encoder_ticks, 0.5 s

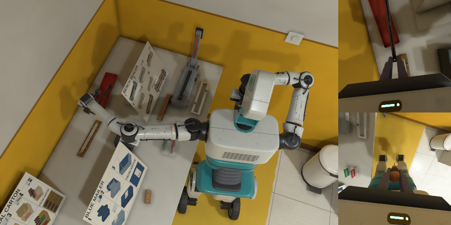R joints 115 11 -74 115 127 -98 -62, 225 -9 298, -9 -5 -100, -15 -99 6, 29. L joints 83 105 -89 52 -76 73 -74, 221 825 118, 27 10 -96, -29 -94 -18, 15. Torso joints 329. Base. Camera -682 331 1788, 50 2 -87, 11 -99 4
3353,2174,1206,3352,3488,928,1346,29,2997,3242,1036,2635,1182,2877,1211,15,329,0,0,2048

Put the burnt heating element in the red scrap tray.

3354,2174,1207,3353,3489,928,1347,0,2952,3080,1003,2536,1192,2780,1381,0,329,0,0,2048
